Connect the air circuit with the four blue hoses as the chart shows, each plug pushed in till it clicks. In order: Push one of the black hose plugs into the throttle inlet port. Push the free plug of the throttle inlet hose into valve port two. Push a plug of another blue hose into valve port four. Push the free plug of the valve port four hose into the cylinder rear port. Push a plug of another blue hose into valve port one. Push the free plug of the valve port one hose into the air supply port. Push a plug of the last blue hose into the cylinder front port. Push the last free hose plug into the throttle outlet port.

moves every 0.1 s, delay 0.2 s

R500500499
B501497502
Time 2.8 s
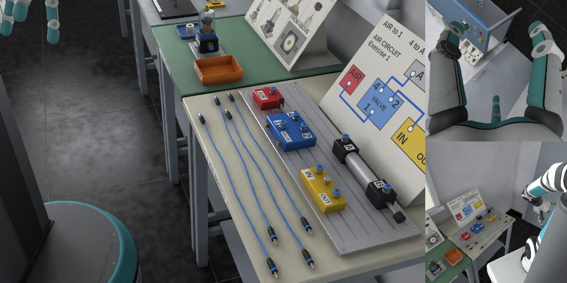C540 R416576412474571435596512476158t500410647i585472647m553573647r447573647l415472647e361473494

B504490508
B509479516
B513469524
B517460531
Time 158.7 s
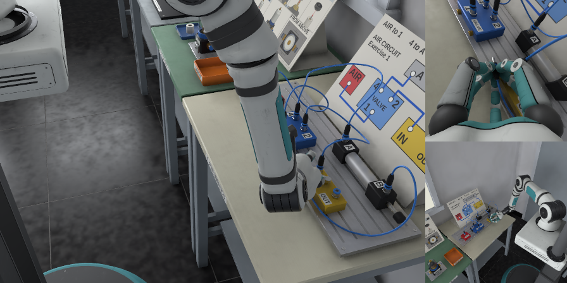C540 R550683439532553579561552440010t500487644i511496643m508509644r490510644l488496643e494555400

Rt500517488i475508480m483479479r517480481l524509481
hold
hold
Rt500516489
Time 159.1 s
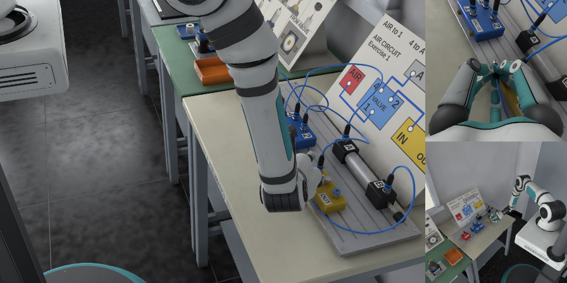C540 R550683440532553579561552440008t500489643i510497643m508508643r491509643l489496643e494555400

hold
hold
hold
hold
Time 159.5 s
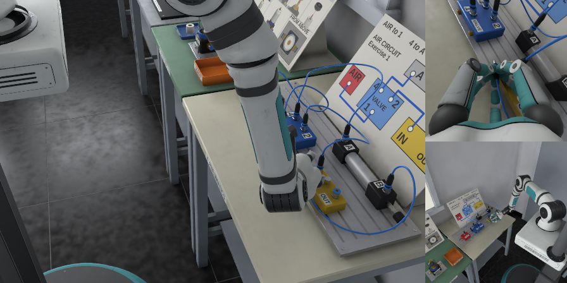C540 R550683440532553579561552440008t500489643i510497643m508508643r491509643l489496643e494555400

R497491499497497499500
R495483498494494498500
R496481498491491497500t500518488i473508478m482477478r518479480l526510479
R496485499488489497500t500516489i475507480m483479480r517481482l524510481
R497486499487488496500m483479479
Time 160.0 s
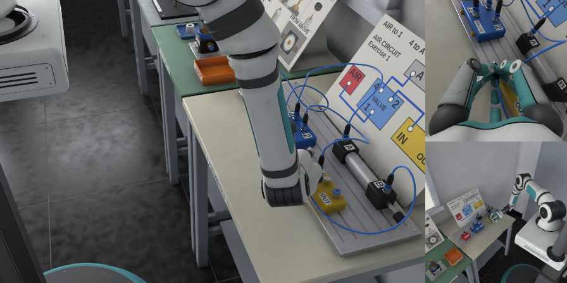C540 R549680439529556578565548441008t500489643i510497643m508508643r491509643l489496643e494550400

R498486498487488495500t500518488i473508478m482477477r518480480l526510479
R499486497487488495500t500516489i475507480m483479479r517481482l524510480
R500487497487488495500
R501487496488488495500t500517488i475508480r518479480l525508481
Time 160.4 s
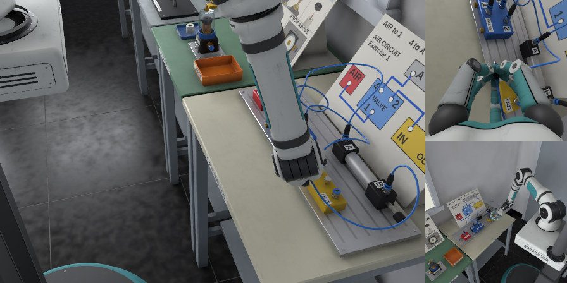C540 R548674438520568570577533446007t500489643i510497643m508508643r491509643l489496643e492539404

R501488495488488495500
R502489495487488494500
R504489494487488493500
R505490494488488493500
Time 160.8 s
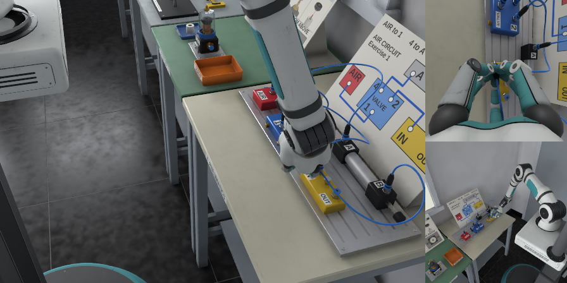C540 R549669436514579559588517456007t500489643i510497643m508508643r491509643l489496643e491530407

R505492493488488494500
R506493493488488494500
R507494493488489493500
R508495493488488493500
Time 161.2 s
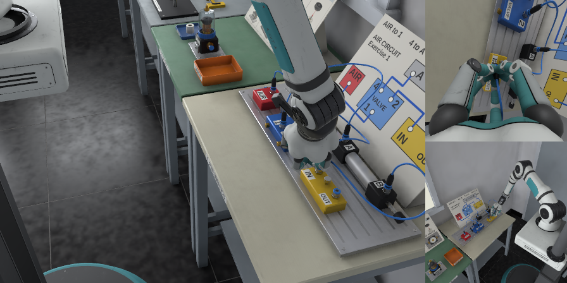C540 R551666433513588546596501471007t500489643i510497643m508508643r491509643l489496643e489524411

R508496492488488493500
R508496492488488492500
R508496492488488492500
R509498492488489493500
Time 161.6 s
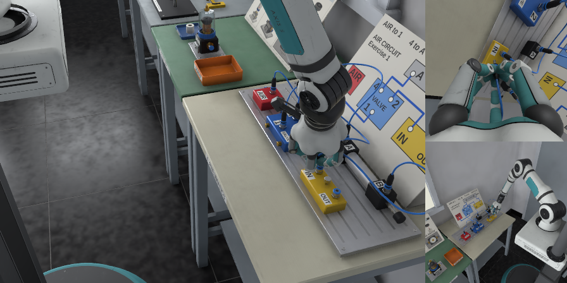C540 R555664429516593532599487490007t500489643i510497643m508508643r491509643l489496643e488521414

R509499492488488493500
R509500493489488493500
R509501493489488493500
R509505494489487493500
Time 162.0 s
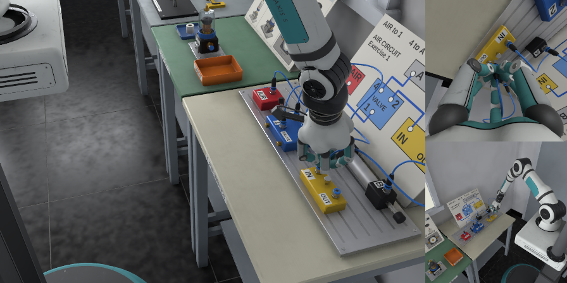C540 R559663425522596519596476512007t500489643i510497643m508508643r491509643l489496643e487520417

R508507495490487493500
R506509497491488494500
R505510499492489495500
R502507500495493497500
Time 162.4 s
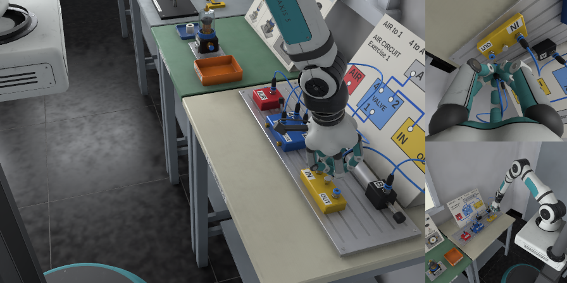C540 R564666422529595508589470534007t500489643i510497643m508508643r491509643l489496643e488521419

hold
hold
hold
hold
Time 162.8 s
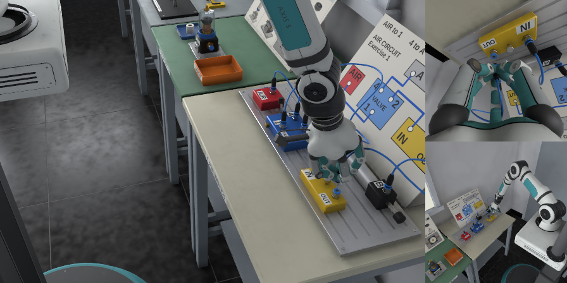C540 R565669422533594504583469546007t500489643i510497643m508508643r491509643l489496643e489524421

hold
hold
R499499500
hold
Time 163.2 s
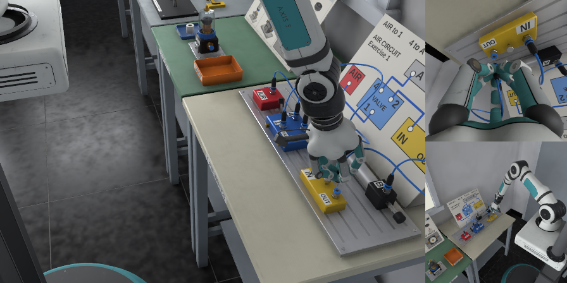C540 R565669422533594504583469546007t500489643i510497643m508508643r491509643l489496643e489524421

hold
R499505499
R499510499
R500509499
R500504499
R501501499
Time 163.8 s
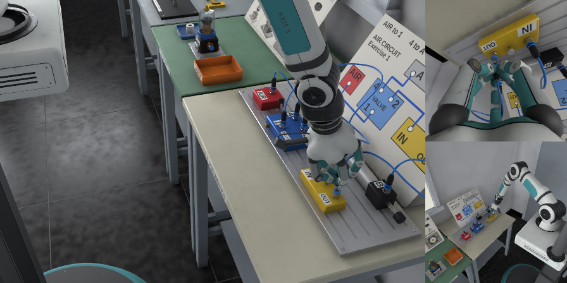C540 R565671422532594504583469546007t500489643i510497643m508508643r491509643l489496643e490526421

R502501499
R500501499
R498501500
R498501500
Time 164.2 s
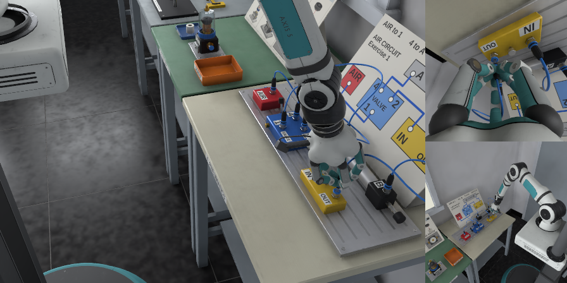C540 R567673422533594504583469546007t500489643i510497643m508508643r491509643l489496643e491527420

hold
hold
hold
R499502499
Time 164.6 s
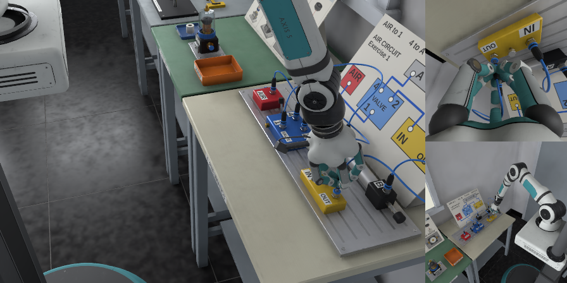C540 R566673422533594504583469546007t500489643i510497643m507508643r491509643l489496643e491528421

R499505499
R499508499t500518487i473508478m482477477r519478478l526509479
R499509500500500501500t500521484i470509473m480474472r521475473l529510474
R499509500t500524481i467510469m478472468r523472468l532511469
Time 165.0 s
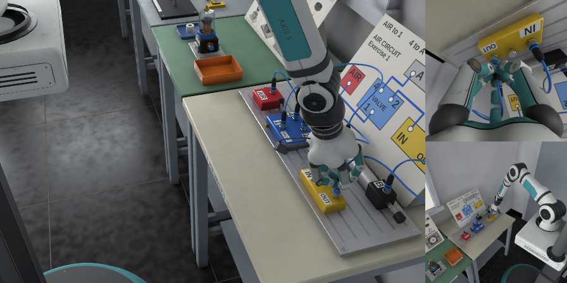C540 R566674422533594504583469546007t500489643i510497643m507509643r491509643l489496643e491528420

R499510499500500501500t500525480i466511466m477470465r524471466l534512467
R499509499i466510467l534511468
Rt500524481
hold
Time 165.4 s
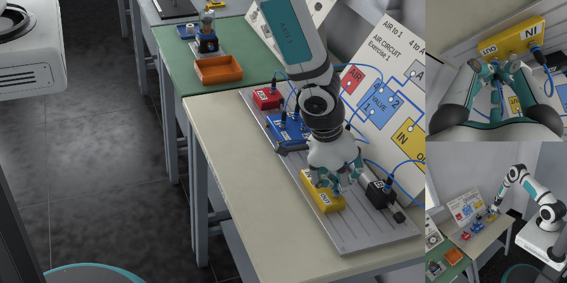C540 R566676422532595504584470546007t500490642i510498642m507509643r491509643l489496642e492530421

hold
R499500499
R499496499
R499495499
Rt500520485i471509474m480474473r521476474l529510475
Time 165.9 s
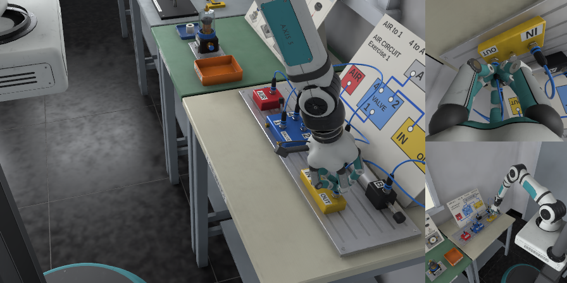C540 R566676422531595504584470546006t500490642i510498642m507509643r491509643l490496642e492531420

Rt500519486i472508476m481476475r520477476l527510477
Rt500522483i469510471m479473470r522474471l531511472
Rt500523482i468510470m478472469r523473470l532511471
Rt500515489i476507481m484479480r517480480l523509481
Rt500499498i496501496m496497495r505497495l504502496
Rt500487503i512496503m506510502r496510502l489497503
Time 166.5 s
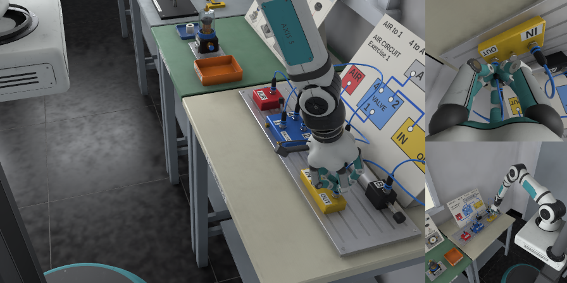C540 R566676422531595504584470546007t500489643i510497643m507508643r491508643l489496643e492530420

Rt500486504i514495504m508513504r495513504l486497504
Rt500488504i515495504m508513504r494513504l486497504
R498500500t500496501i507498502m504506502r496507502l493498502
Ri502500500m501501500r499501500l499500500
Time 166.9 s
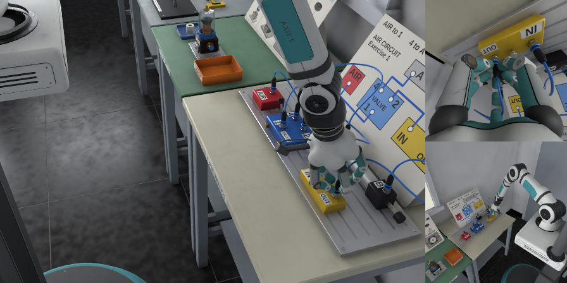C540 R566675422532595504584470546028t500476646i520493646m513518646r487518646l479493646e491529420

Rt500501500i499500500m499499500l501500500
hold
Ri499500500
hold
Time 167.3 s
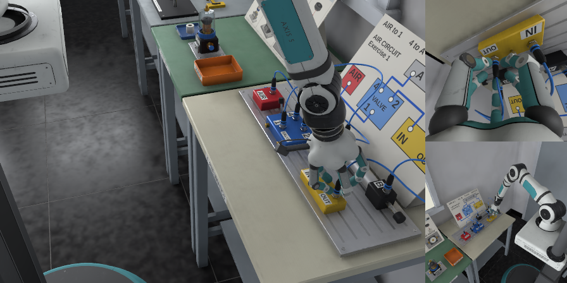C540 R566675422531595504584470546035t500475647i525492647m515521647r485521646l476492646e491530420

hold
R490487499
R480473497
R472465495
R467464493
